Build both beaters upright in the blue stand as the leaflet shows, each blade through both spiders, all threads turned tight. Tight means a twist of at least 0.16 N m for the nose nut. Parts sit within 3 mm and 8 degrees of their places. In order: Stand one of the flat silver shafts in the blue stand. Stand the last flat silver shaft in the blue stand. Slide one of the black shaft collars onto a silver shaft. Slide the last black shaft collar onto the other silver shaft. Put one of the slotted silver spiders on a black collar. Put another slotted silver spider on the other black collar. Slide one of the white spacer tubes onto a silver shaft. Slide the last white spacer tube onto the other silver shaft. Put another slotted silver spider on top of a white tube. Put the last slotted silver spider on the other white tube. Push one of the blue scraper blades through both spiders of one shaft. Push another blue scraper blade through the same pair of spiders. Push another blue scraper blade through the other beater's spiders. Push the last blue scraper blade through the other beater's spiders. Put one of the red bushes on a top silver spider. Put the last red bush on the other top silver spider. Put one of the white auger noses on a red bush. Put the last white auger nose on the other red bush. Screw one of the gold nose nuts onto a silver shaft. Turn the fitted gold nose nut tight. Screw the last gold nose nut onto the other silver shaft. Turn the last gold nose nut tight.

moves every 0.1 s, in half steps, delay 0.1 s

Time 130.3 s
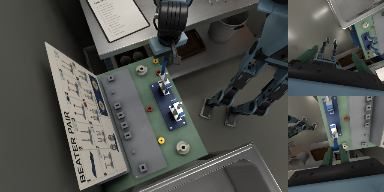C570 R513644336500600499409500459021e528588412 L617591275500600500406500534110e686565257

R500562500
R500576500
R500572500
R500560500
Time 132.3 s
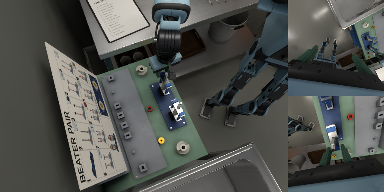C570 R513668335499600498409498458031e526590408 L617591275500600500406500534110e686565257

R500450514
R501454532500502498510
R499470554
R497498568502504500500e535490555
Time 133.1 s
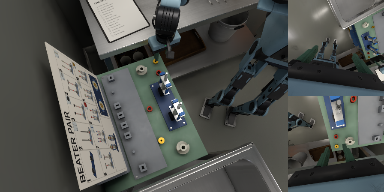C570 R512667355500600499408499461041e536586424 L617591276500600500406500534110e686565257

R498602508
R500600496500502500500
R500598490
R500582488500502500500
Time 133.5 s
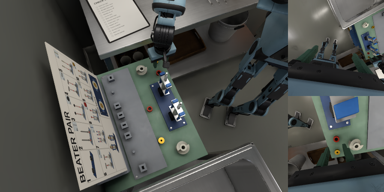C570 R512689356500600499407500463041e531588417 L617591275500600500406500534110e686565257

R500556492
R500530496
hold
hold
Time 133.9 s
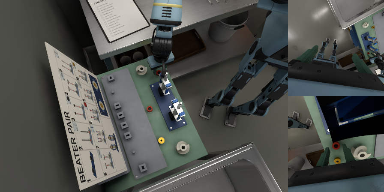C570 R512700355500600499407500464041e526591409 L617591275500600500406500534110e686565257

hold
hold
hold
R498518500
R498534500
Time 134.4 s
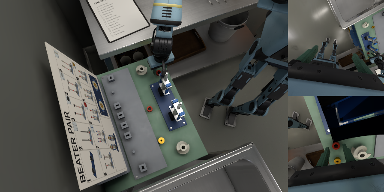C570 R512700355500600499407499464041e526591408 L617591275500600500406500534110e686565257

R500532500
R500522500
R500512500
hold
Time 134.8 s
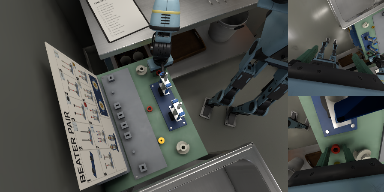C570 R511707355500600499407500464041e524593404 L617591275500600500406501534110e686565257

hold
R500500500500500500460
hold
hold
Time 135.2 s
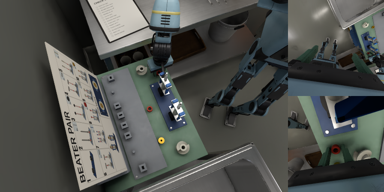C570 R511707355500600499407499464028e524593404 L617591275500600500406500534110e686565257

hold
R500496500
R500486500
R500470500
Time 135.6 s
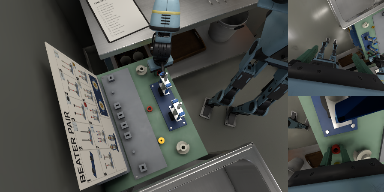C570 R511706355500600499407500464026e524593404 L617591275500600500406500534110e686565257

R500442500e519490540
R502418500e527484554
R502406496500498500500e529482554
R502400494502494500500e527484546
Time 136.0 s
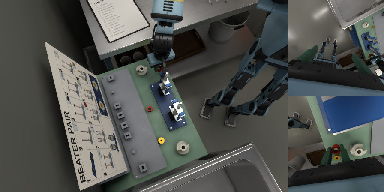C570 R512692355500600499407499464026e528590412 L617591275500600500406501534110e686565257

R504398490502492500500e525486538
R506402486500490498500e521490530
R506402480500488498500e512494516
R506402472500484500500e504496506
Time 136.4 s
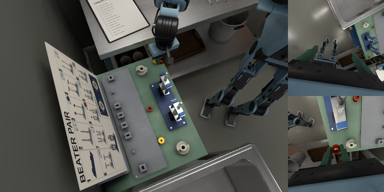C570 R512670352500600499409499458026e534587421 L617591275500600500406501534110e686565257

R507408464502478500500e494500492
R509414454502472500500e484504478
R509434446500468498500
R509456438500468498500
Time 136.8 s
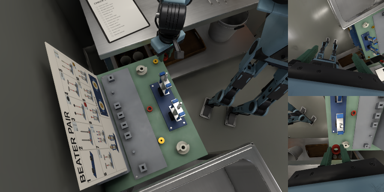C570 R514651344500600499418499442026e533587420 L617591275500600500406501534110e686565257

R509486438500468500500
R507508442500468500500
R505518456500476500500
R503518470500486500500
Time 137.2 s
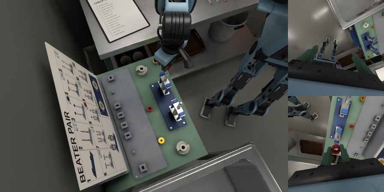C570 R516649331500600500434500425026e526589409 L617591275500600500406501534110e686565257

R502510486
hold
hold
R500508500
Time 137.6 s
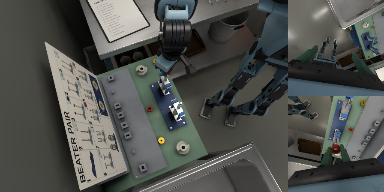C570 R516650329500600499437500422026e525589405 L617591275500600500406500534110e686565257

R500518500500498502500
R500524500
R500526502500500500500
R500530500
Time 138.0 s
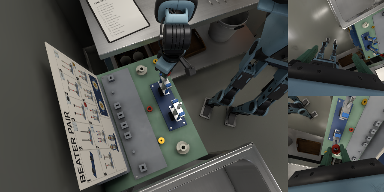C570 R516654329500600500438499422026e524590405 L617591275500600500406500534110e686565257

R500534500
R500548500
R500560500
R500548500
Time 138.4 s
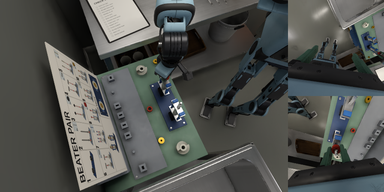C570 R516664329500600500438500422026e524590404 L617591275500600500406500534110e686565257

R500528500
R500512500
hold
hold
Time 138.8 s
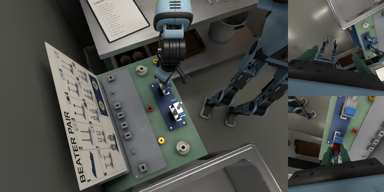C570 R516669329500600499437499422026e523591402 L617591275500600500406500534110e686565257

hold
R498502500500500500510
hold
hold
hold
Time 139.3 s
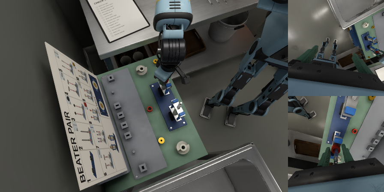C570 R516669329500600499437499422036e523591402 L617591275500600500406500534110e686565257

R502490500
R502476500
R498452502500498500500
R496426504498494498500
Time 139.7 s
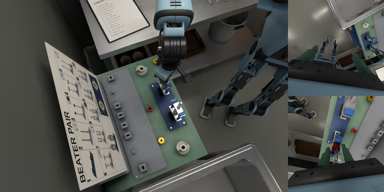C570 R516666329500600500438499422036e523590402 L617591275500600500406500534110e686565257

R494416504498490496505e508498522
R488426506498482494500
R480448504496474492500
R474476500496470490500
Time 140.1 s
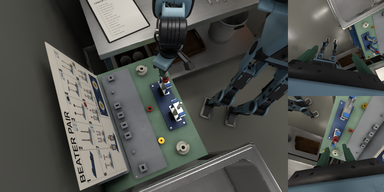C570 R514649330503600497447499416041e525589407 L617591276500600500406500534110e687564258

R468504487494468488500
R462536475494466488500
R459562465496468488500
R461580459498470490500
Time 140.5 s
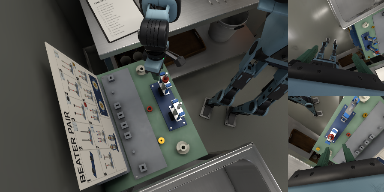C570 R506653326512599495469499405041e524590404 L617591275500600500406500534110e687565257

R469590457498472490500
R479596458498476492500
R489598458498480494500
R497600460500482494500
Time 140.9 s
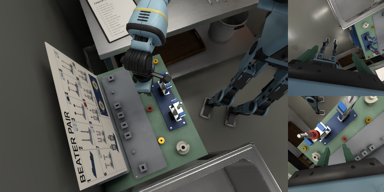C570 R500672317521598497488499401041e519595388 L617591275500600500406500534110e687565257

R499598462500484496500
R501596464498486496500
R501580470498490496500
R500558478500492498500
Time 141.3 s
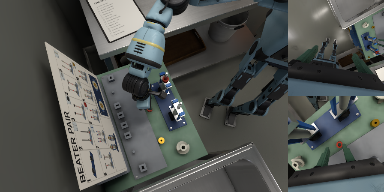C570 R500693309526597499499499400041e519604372 L617591275500600500406501534110e687565257

R500532486e503514470
R500512496
hold
R498498500
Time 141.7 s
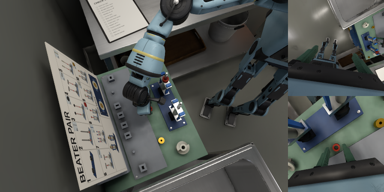C570 R500699306526597500502499400041e520608364 L617591275500600500406500534110e686565257

hold
R502510500
R502526500
R500532500
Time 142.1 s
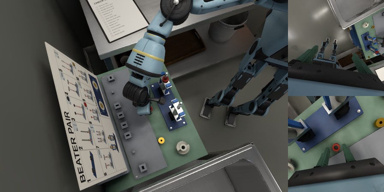C570 R500700306526597499502499400041e520609364 L617591275500600500406500534110e686565257

R500526500
R500516500
R500508500
hold
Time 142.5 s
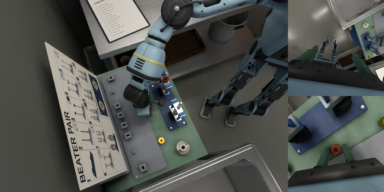C570 R500705306526597499502499400041e521612362 L617591275500600500406500534110e686565257

hold
R500500502500500500460
hold
hold
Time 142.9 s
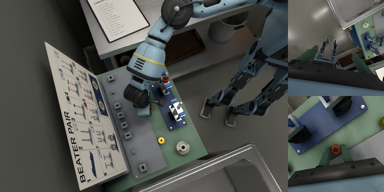C570 R500706306526597499502499400026e521612362 L617591275500600500406500534110e686565257

hold
R500492500
R500478500
R500454498
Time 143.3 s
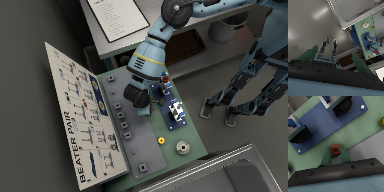C570 R500704306526597499502499400025e521611362 L617591275500600500406500534110e686565257

R502428498500502500500
R506410500500506500500
R510402500500512500500
R514400498500516498500
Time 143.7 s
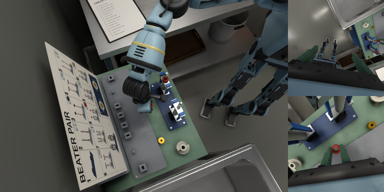C570 R501688306525597498498499400025e519605369 L617591275500600500406500534110e686565257

R518400496500520498500
R522400494500524498500
R526402494502526498500
R530406491502528498500
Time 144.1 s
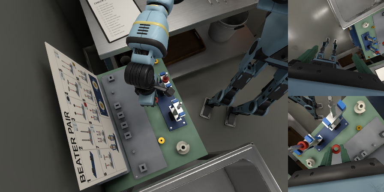C570 R505666305525597494482498402025e518597378 L617591275500600500406500534110e686565257

R536410489500530500500
R546426485500534500500
R554450481500534498500
R560478479500534498500
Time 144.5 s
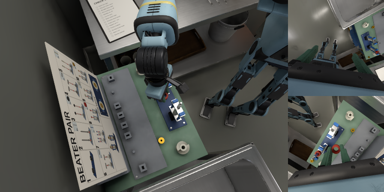C570 R514648303523597488459499409025e518593384 L617591275500600500406500534110e686565257

R564500479500534498500
R556514483500528498500
R540514487500518500500
R522510494500510500500
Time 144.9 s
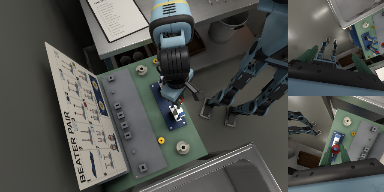C570 R526649299521596484440499420025e519593385 L617591275500600500406500534110e686565257

hold
R502502500
hold
hold
R500508500
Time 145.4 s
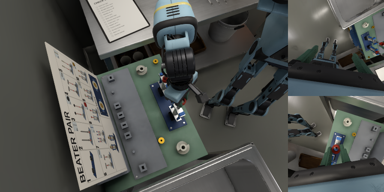C570 R528650298520596483438499422025e519594384 L617591275500600500406500534110e686565257

R500518500
R500524500
R500526500
R498530498
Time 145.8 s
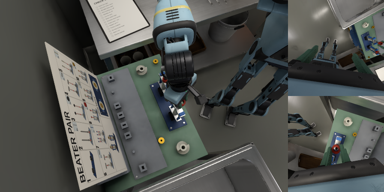C570 R528653298521596483438500422025e519594384 L617591275500600500406500534110e686565257

R498534500500500502500
R500548500
R500560500
R500550502
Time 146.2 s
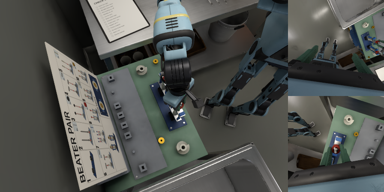C570 R528663298520597484438499422025e518596383 L617591275500600500406500534110e686565257

R500528500
R500512500
hold
hold
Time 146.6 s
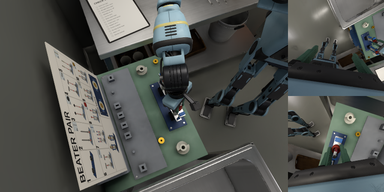C570 R528668298520597483438499422025e518597382 L617591275500600500406500534110e686565257

hold
R500502500500500500511
hold
hold
hold
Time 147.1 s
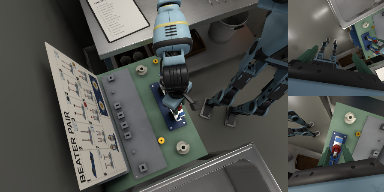C570 R528668298520597483438499422036e518597382 L617591275500600500406500534110e686565257

R498490502
R494474504
R496458500
R502446490502496500500
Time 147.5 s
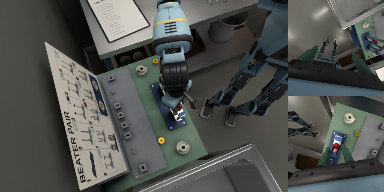C570 R527665299520597483438499422036e518597383 L617591275500600500406500534110e686565257

R515446470504490502534
R533458441504484506500
R543484421504476508500
R541514413506470510500e506514390
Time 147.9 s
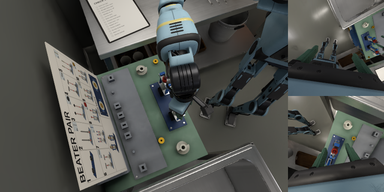C570 R532655290518597487446499416065e518597376 L617591276500600500406501534110e686565257

R533546417506468512500e514518390
R521568426504466512500e520526402
R509590440504464512500
R499600448502464514500
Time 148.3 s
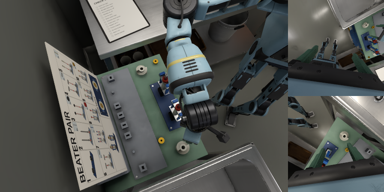C570 R538666272512599496468500405070e520601353 L617591275500600500406501534110e686565257

R495604456500464514500
R491606466500464514500
R490592476500470512500
R490564486500480508500
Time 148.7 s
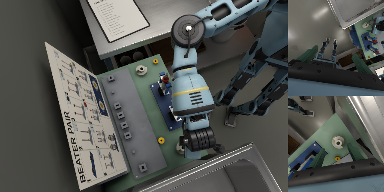C570 R537688263503600500494500400070e527611338 L617591275500600500406501534110e686565257

R494538494498488506500
hold
R498504500
hold
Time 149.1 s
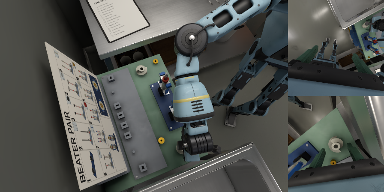C570 R536694262500600499502499400070e530615335 L617591275500600500406501534110e686565257

hold
R500514502e502500494
R500530502502500498500
R500540500
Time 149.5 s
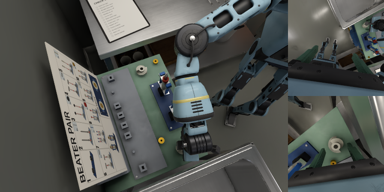C570 R535697262500600499502499400070e530615335 L617591275500600500406500534110e686565257

R500544500
R500536500
R500524500
R500510500
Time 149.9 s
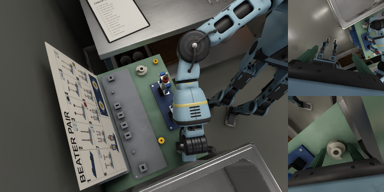C570 R535705262501600500502500400070e533619333 L617591275500600500406501534110e686565257

hold
hold
R500500500500502500460
R500500500500502500460
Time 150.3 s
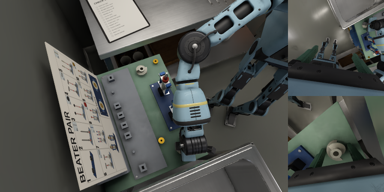C570 R535706262501600500502500400070e533619332 L617591275500600500406500534110e686565257

R500500500500500500460
R500500500500500500490
R500498500500500500490
R500486500500500500490
R500466500
